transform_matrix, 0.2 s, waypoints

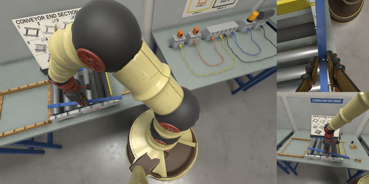R 455 218 180, 0 -1 -100, -86 51 -1, 20. Base. Camera 25 155 905, 34 -28 -90, -62 -78 0
matrix: -0.510 -0.860 0.004 0.455 -0.860 0.510 -0.006 0.218 0.003 -0.006 -1.000 0.180; gripper: 0.020
base: 0.000 0.000 0.000

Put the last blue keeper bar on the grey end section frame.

matrix: -0.407 -0.914 0.002 0.447 -0.914 0.407 -0.002 0.248 0.001 -0.003 -1.000 0.172; gripper: 0.010
